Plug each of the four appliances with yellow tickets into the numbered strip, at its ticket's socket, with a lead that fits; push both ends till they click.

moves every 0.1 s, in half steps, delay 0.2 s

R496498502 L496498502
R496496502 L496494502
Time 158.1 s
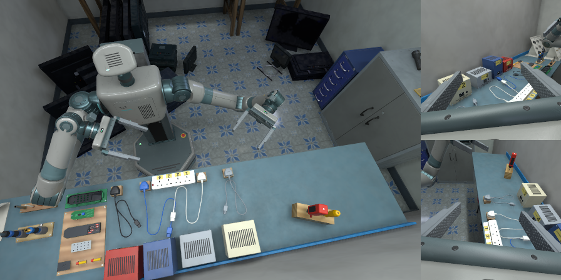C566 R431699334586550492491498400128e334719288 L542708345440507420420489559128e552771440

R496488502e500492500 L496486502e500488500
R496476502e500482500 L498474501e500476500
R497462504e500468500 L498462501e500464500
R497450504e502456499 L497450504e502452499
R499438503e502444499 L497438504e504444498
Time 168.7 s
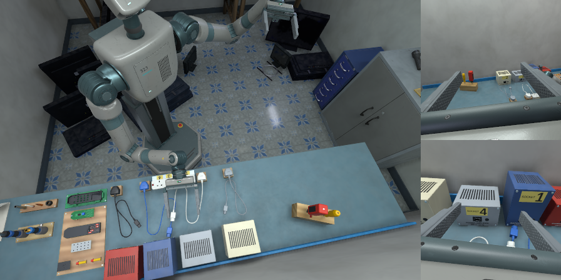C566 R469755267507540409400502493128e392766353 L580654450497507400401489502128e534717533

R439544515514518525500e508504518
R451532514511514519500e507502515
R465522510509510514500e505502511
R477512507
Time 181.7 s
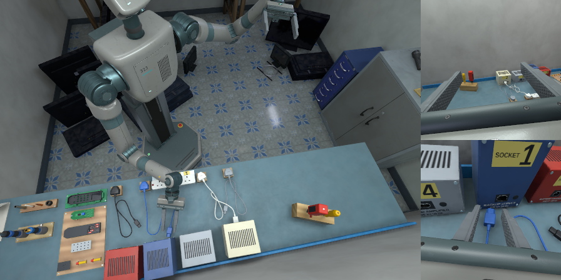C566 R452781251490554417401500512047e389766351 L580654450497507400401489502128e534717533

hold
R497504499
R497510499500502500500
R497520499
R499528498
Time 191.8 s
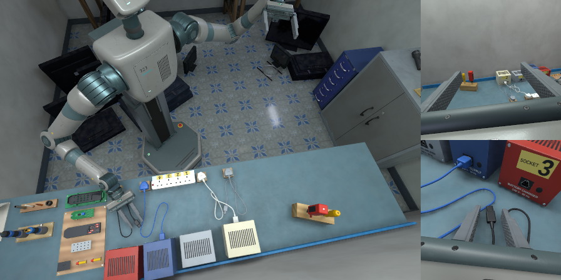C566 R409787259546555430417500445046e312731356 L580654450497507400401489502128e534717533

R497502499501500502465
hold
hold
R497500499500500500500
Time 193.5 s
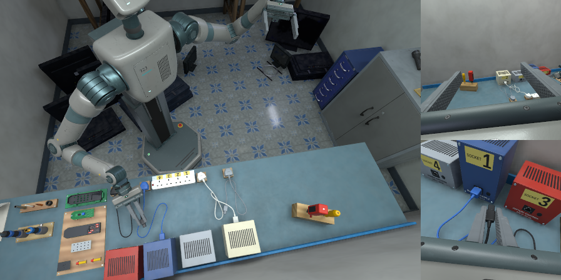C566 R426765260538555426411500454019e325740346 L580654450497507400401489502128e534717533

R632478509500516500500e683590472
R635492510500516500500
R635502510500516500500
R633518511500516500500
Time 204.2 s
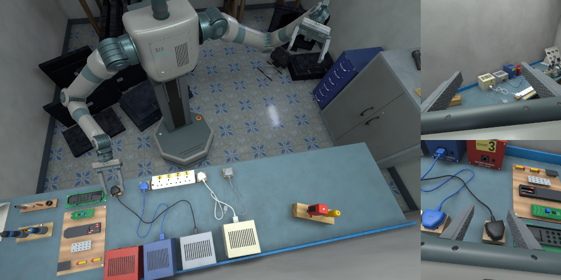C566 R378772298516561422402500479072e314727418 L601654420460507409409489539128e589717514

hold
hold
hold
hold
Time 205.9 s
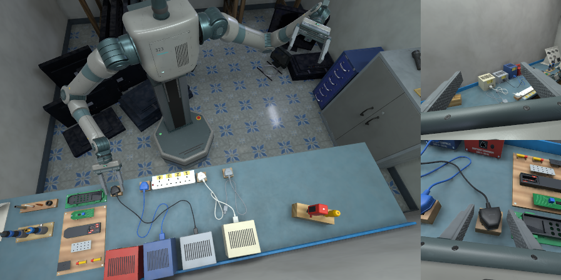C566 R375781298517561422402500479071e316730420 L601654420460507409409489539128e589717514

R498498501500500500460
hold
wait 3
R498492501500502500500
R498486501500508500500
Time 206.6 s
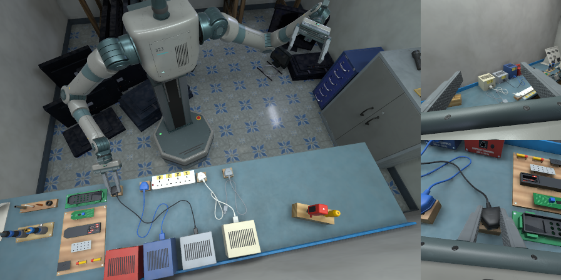C566 R375781298517561422402500479037e316730420 L601654420460507409409489539128e589717514

R498470501500516500500
R497458499500524500500e539544508
R498440501500532500500
R500430500500538500500
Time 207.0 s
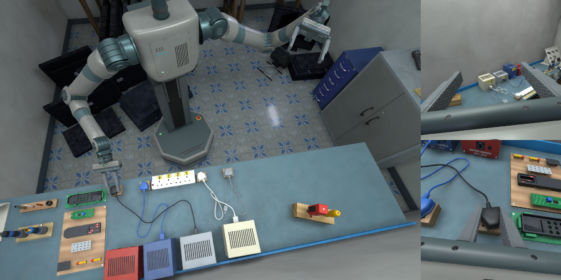C566 R375778298512561422401500485037e319733420 L601654420460507409409489539128e589717514

R508432503500538500500
R522442505500534500500
R544460508500524500500e575562467
R563476513e579558470
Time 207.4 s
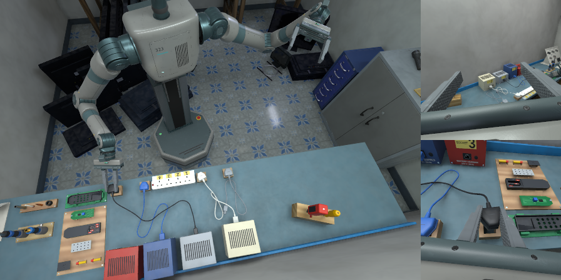C566 R377768298496561421400500505037e328742417 L601654420460507409409489539128e589717514

R590488518500506500500
R611494521
R627496522e609560469
R634498523e619560471
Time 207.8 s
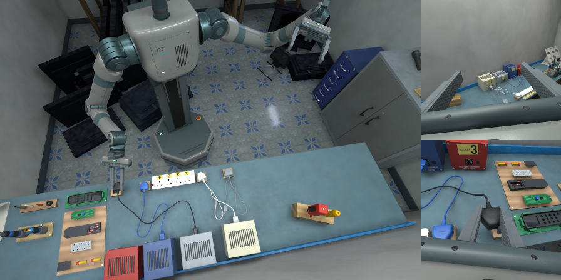C566 R389765301491561422401500512037e342752413 L601654420460507409409489539128e589717514

R637498524e627556474
R637498524e626548477
R633498524e626540481
R625500521
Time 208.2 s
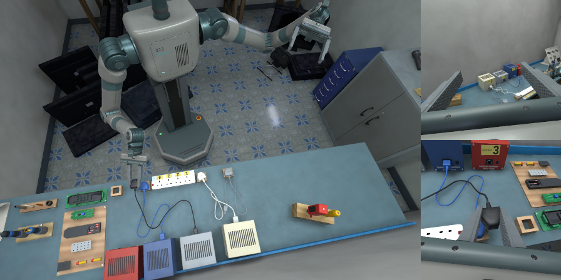C566 R411765304490561422401500512037e361761408 L601654420460507409409489539128e589717514

R605506517
R582514515
R551532509
R525544506
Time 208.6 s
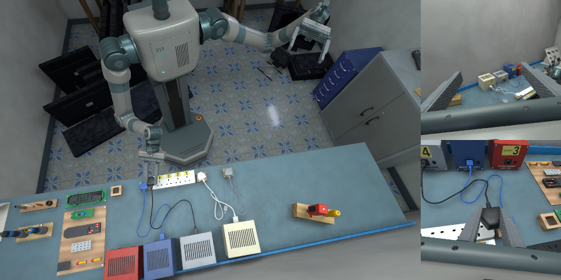C566 R430766307491561422401500512037e378765407 L601654420460507409409489539128e589717514

R508548503
R499538503
R498524501
hold
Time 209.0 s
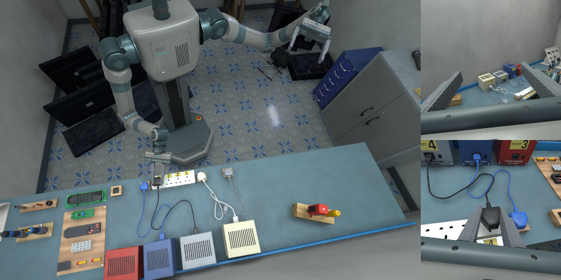C566 R433773308491561422401500512037e379766409 L601654420460507409409489539128e589717514

R498504501
hold
hold
hold
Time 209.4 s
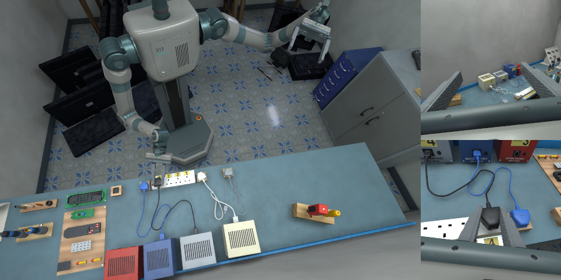C566 R433774308491561422401500511037e378766410 L601654420460507409409489539128e589717514

R498498501500502500500
R497500499498504501500
R499502498498506501500
R497506499
R497508499
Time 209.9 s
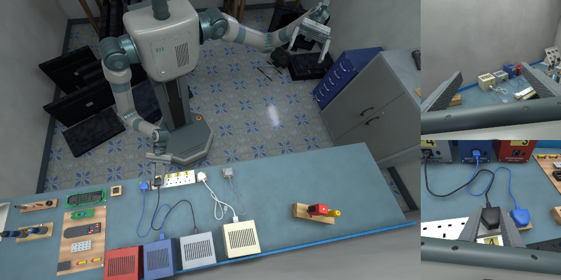C566 R433774308489561422401500513037e379766410 L601654420460507409409489539128e589717514

R497510499
R498512501
R496514502
R496512502
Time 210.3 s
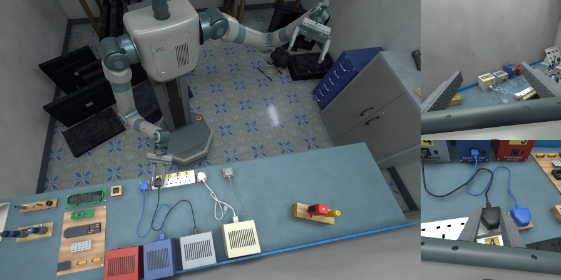C566 R433776308488561421401499514037e380766411 L601654420460507409409489539128e589717514

R498508501
hold
hold
R498506501
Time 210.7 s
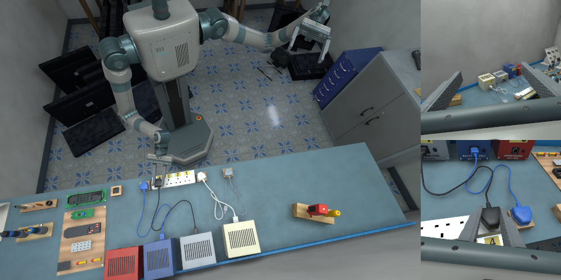C566 R433777308488561421401499514037e379766411 L601654420460507409409489539128e589717514

R498512501
R498520501
R498524501e503502512
R498528501
R498530501
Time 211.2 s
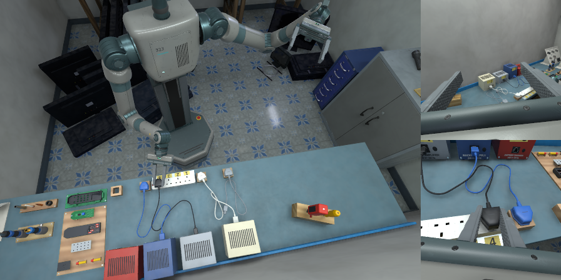C566 R433779308489560421401499514037e379766412 L601654420460507409409489539128e589717514

R498532501
R498532501
hold
R498530501
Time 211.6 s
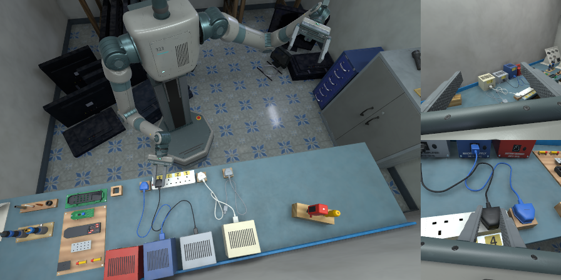C566 R433781308489559420401500514037e378766413 L601654420460507409409489539128e589717514

hold
hold
R498522501
R498514501504500500500
R498506501502500499500
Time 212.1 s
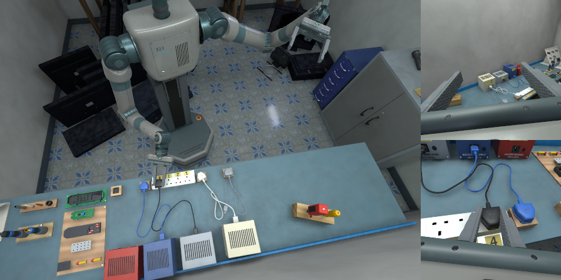C566 R433781308489558420401500514036e378766414 L601654420460507409409489539128e589717514

R498500501500500500526
R498498501
hold
R496494502
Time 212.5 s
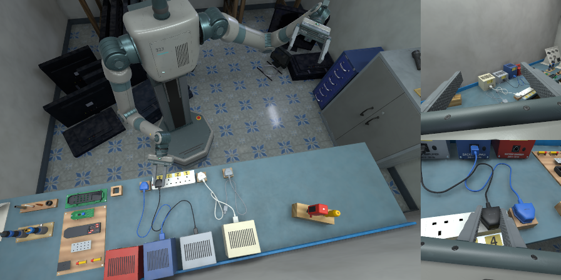C566 R433781308489559420401500514063e378767414 L601654420460507409409489539128e589717514

hold
hold
hold
hold
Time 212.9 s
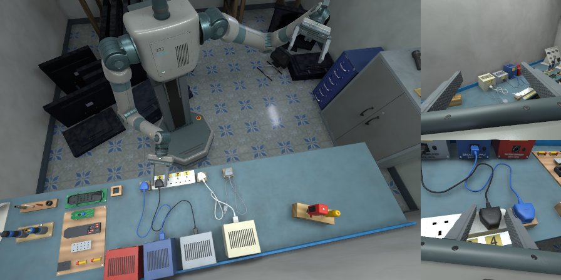C566 R433781308489559420401500514062e378766414 L601654420460507409409489539128e589717514

R498490501
R498478501
R496458502
R491444500500498500500
R475446494500492500500
R454456491502484499506e435482479
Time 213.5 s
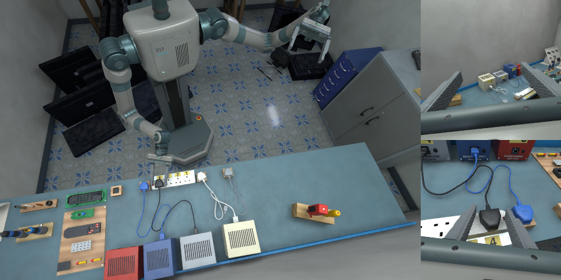C566 R433776308489559420401500514062e378766412 L601654420460507409409489539128e589717514

R426470484503474501500e380464483
R407482481504466500500e341444486
R409498480503466501500
R424512484502470499500
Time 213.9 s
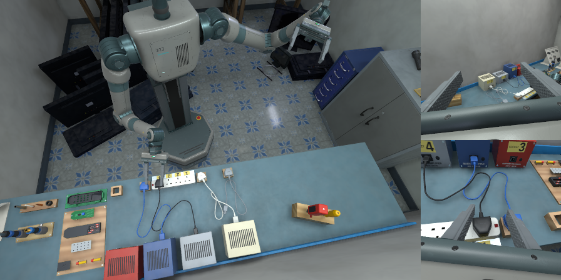C566 R426770306496559420400500505068e363762409 L601654420460507409409488539128e589717514

R451522490502480499500
R471526496
R488520499
hold
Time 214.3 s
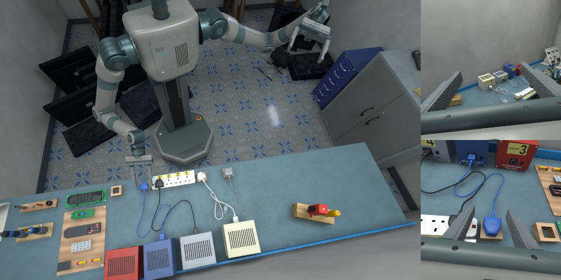C566 R414772303509561421401500489068e344753409 L601654420460507409409489539128e589717514

hold
hold
hold
R498504501
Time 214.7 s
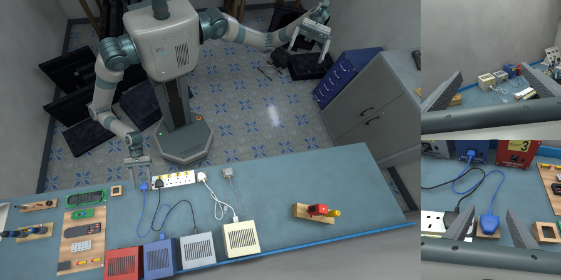C566 R414774303509561421401500488068e344753409 L601654420460507409409489539128e589717514

R497510499
R497522499
R497530499
R498530501e505506515
R498524501e506506513
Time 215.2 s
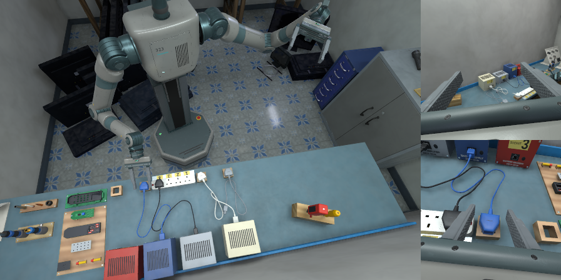C566 R414777303509561421401500488068e344753410 L601654420460507409409489539128e589717514

Re504504509
hold
R498502501
hold
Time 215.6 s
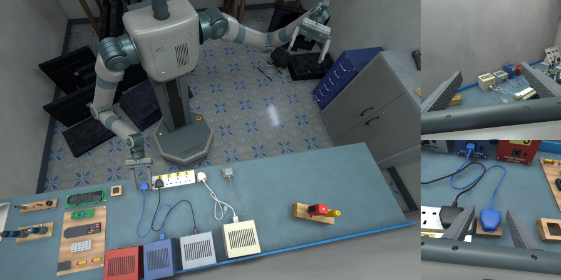C566 R414780303509561421401500488068e345753412 L601654420460507409409489539128e589717514

R496500502500498500460
R496500502500498500460
R496500502500500500460
R498500501500500500490
R498500501500500500490
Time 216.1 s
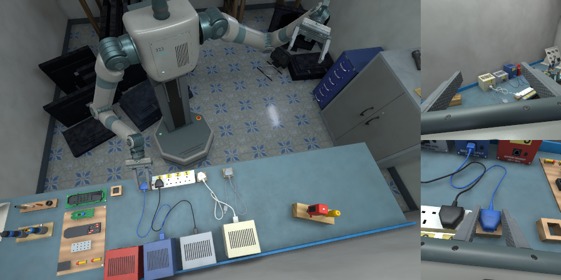C566 R414780303510561421401500487046e344753412 L601654420460507409409489539128e589717514

R498500501500500500490
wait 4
R498490501
R498478501500498500500
R499452503500496500500
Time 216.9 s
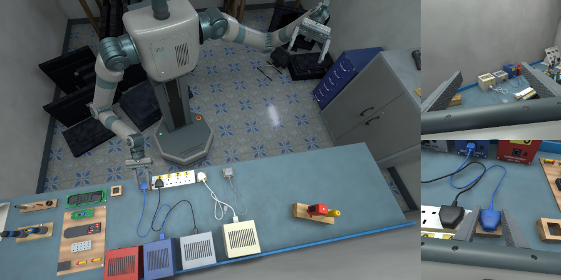C566 R414780303510561421401500488046e344753412 L601654420460507409409489539128e589717514

R499432503500494500500e481486469
R505420506500494500500e487486462
R517422508502494499500e501494460
R543440511
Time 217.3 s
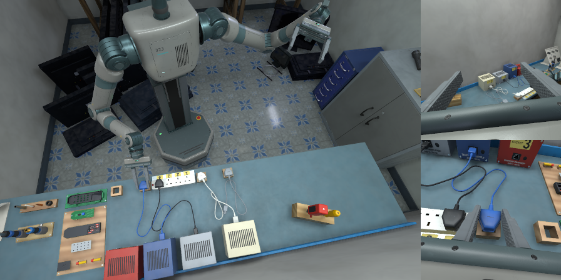C566 R414773304511561422401500486046e342751408 L601654420460507409409489539128e589717514

R566462513
R596484517
R618492520e620554477
R632496522e637554481
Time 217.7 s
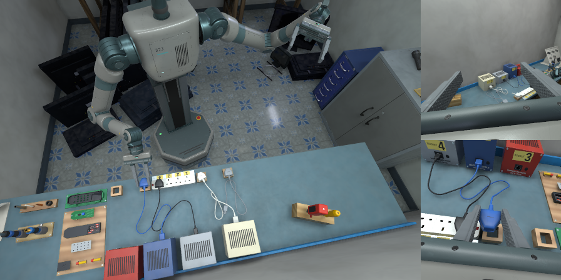C566 R421764305513562422401500484046e349754402 L601654420460507409409489539128e589717514

R637496524e644550486
R639496524e642540487
R637498524499498498500e639532490
R634498522e633524491
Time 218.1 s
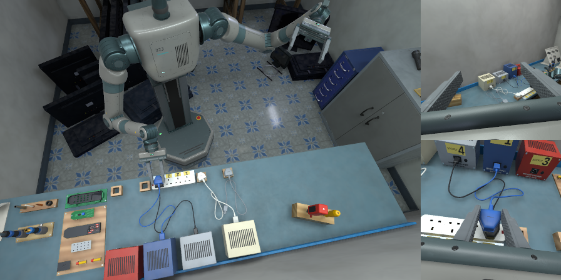C566 R445764309512562422401500484046e371762399 L601654420460507409409489539128e589717514

R625500521e622516496
R605504517
R580512516
R549530510
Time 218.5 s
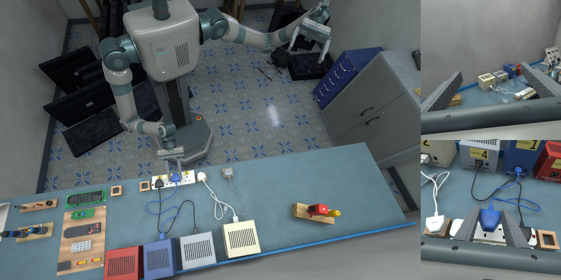C566 R463764312513561422401500484046e392766399 L601654420460507409409489539128e589717514

R525544506
R508546503
R502540504
R499524503
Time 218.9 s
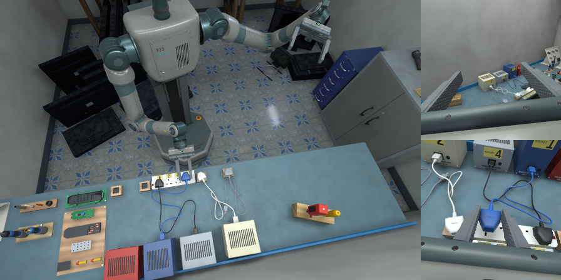C566 R472769314513561422401500483046e395766400 L601654420460507409409489539128e589717514

hold
hold
hold
hold
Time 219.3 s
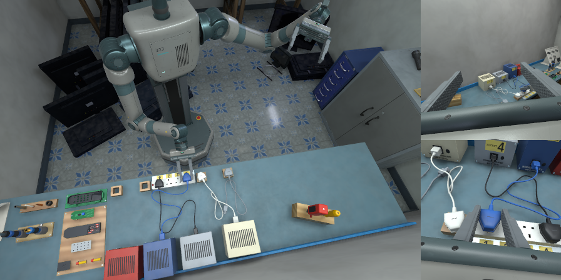C566 R472773314514561422401500483046e394767402 L601654420460507409409489539128e589717514

R496498500
R496500500501500502500
R497502499
R497506499
R498508501
R498510501
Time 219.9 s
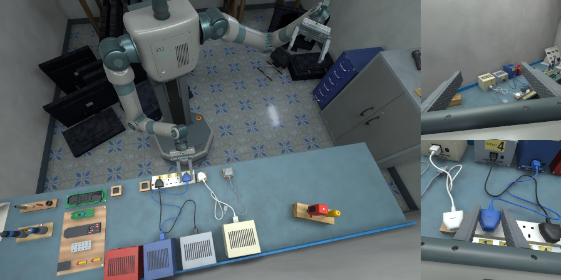C566 R472774314513562422401500483046e394766401 L601654420460507409409489539128e589717514

R496512502
R496512502
R496510502
hold
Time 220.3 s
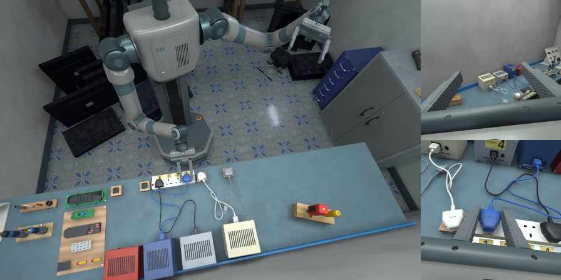C566 R472775314513561422401500483046e393767402 L601654420460507409409489539128e589717514

R498504501
R498502501500500500500
R498500501
hold
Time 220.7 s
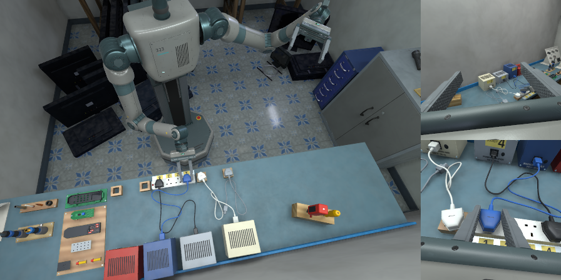C566 R472777314513561422401500483046e393767402 L601654420460507409409489539128e589717514

hold
R498504501
R498510501
R498518501
R496522502
R496526502
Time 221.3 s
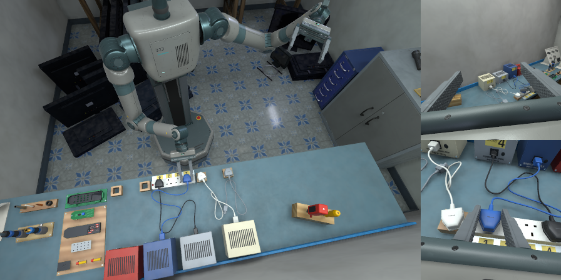C566 R472777314513561422401500483046e393767402 L601654420460507409409489539128e589717514

R496528502
R498530501
R498528501
R496530502
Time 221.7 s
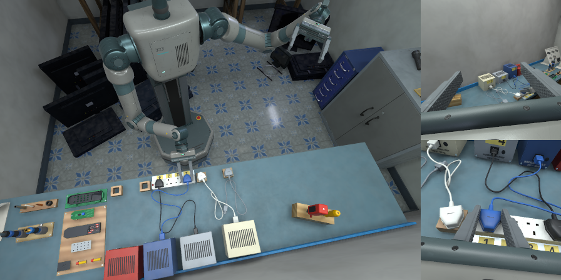C566 R472780313513560421401500483046e392767403 L601654420460507409409489539128e589717514

hold
hold
hold
R496522502505500502500
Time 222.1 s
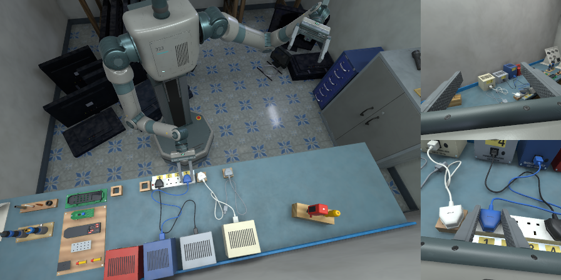C566 R472780314514559420401500483046e391767404 L601654420460507409409489539128e589717514

R496514502504500500500e506502508
R496506502503500501500
R496500502500500500511
R496498502
hold
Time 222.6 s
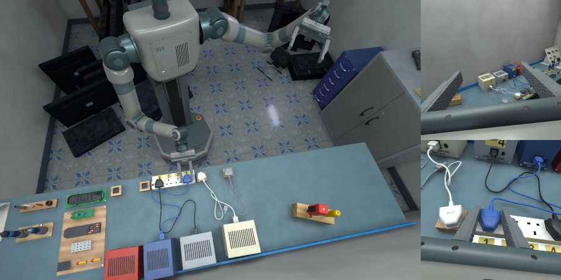C566 R472780314514559420401500483050e391767405 L601654420460507409409489539128e589717514

hold
hold
hold
hold
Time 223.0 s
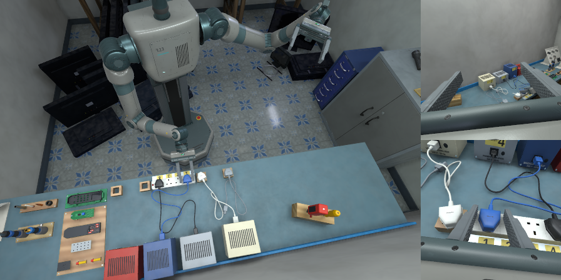C566 R472779314514559420401500483057e391767405 L601654420460507409409489539128e589717514

R498492501
R498482501
R499464503
R503454501500498500500
R515452504502492499500
